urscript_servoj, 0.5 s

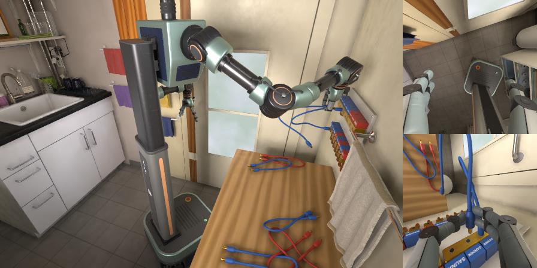R joints 26 51 78 69 -84 -41, 589 -491 1143, 44 30 -84, 70 47 54, 10, tips 0 -14 144, 12 12 146, -12 14 146. L joints -27 6 122 5 -95 107, 273 254 893, 0 0 -100, 25 -97 0, 126, tips 0 75 145, 12 -74 147, -12 -74 147. Torso joints 879. Base. Camera -400 -880 1523, 49 71 -51, 82 -58 -2
servoj([0.4526, 0.8938, 1.3683, 1.2126, -1.4660, -0.7133]) # right
rq_move(236) # right
set_thumb([0.000, -0.014, 0.144]) # right
set_index([0.012, 0.012, 0.146]) # right
set_middle([-0.012, 0.014, 0.146]) # right
servoj([-0.4635, 0.0971, 2.1214, 0.0861, -1.6518, 1.8732]) # left
rq_move(0) # left
set_thumb([0.000, 0.075, 0.145]) # left
set_index([0.012, -0.074, 0.147]) # left
set_middle([-0.012, -0.074, 0.147]) # left
set_torso([0.879])
set_base([0.000, 0.000, 0.0000])

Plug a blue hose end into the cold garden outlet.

servoj([0.5144, 0.8424, 1.2289, 1.1612, -1.4613, -0.8662]) # right
rq_move(255) # right
set_thumb([0.000, 0.018, 0.124]) # right
set_index([0.012, -0.015, 0.132]) # right
set_middle([-0.012, -0.014, 0.132]) # right
servoj([-0.4653, 0.0969, 2.1228, 0.0859, -1.6511, 1.8733]) # left
set_base([0.000, 0.000, 0.0004])
